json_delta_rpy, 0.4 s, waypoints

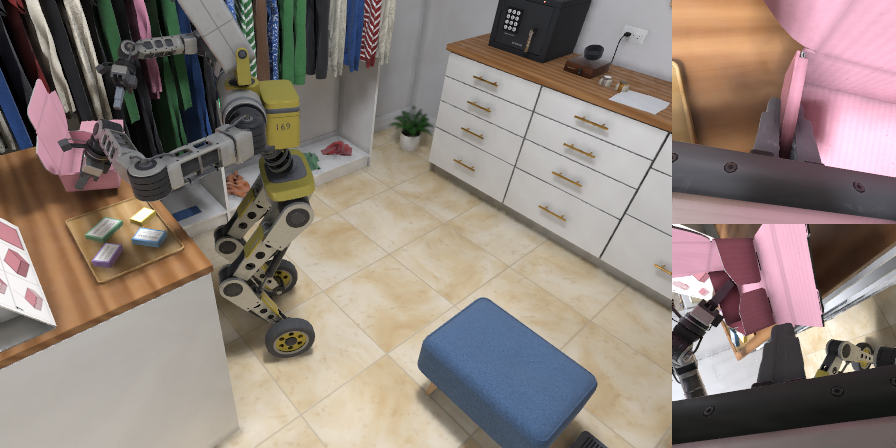R 447 -249 990, 25 74 -62, 1 -65 -76, 0. L 538 95 907, 58 -13 -80, 0 -99 16, 9. Base. Camera 140 1350 1676, -23 -74 -63, -96 26 4

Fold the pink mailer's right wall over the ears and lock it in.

{"right": {"position": {"x": -24.3, "y": 3.4, "z": -12.3}, "rotation": {"roll": 5.4, "pitch": 4.2, "yaw": 1.5}}, "left": {"position": {"x": -23.9, "y": 41.1, "z": -1.3}, "rotation": {"roll": -4.4, "pitch": 0.5, "yaw": -2.4}, "grip": 0.00}}
